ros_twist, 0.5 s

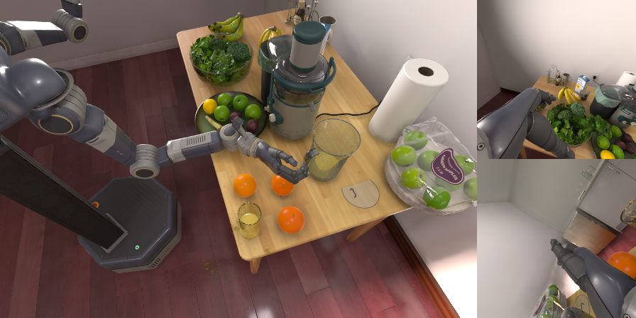R 425 -705 220, 66 -73 18, -74 -67 -2, 0, tips 65 95 80, 23 80 105, 5 84 111, -13 78 106, -31 68 91. L 614 60 400, -3 -69 -73, -100 8 -4, 96, tips 15 12 123, 21 -106 124, 4 -106 125, -13 -107 122, -28 -104 102. Camera 17 -818 824, 40 35 -85, 62 -79 -4

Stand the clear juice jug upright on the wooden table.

finished: true
